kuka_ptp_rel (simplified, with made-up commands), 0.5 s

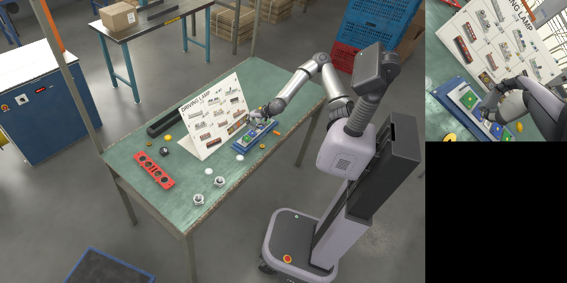R joints 132 50 42 132 -119 -68 104, 451 -147 932, 1 0 -100, 95 -33 1, 36, tips 13 14 104, 20 63 105, 4 63 105, -8 36 47. Torso joints 744. Base. Camera 267 878 1915, 25 -63 -74, -93 -38 1

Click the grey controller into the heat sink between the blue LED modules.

PTP_REL {A1 -1.10, A2 12.79, A3 -8.17, A4 -0.31, A5 -10.72, A6 3.97, A7 -7.23}
GRIP(21.1)
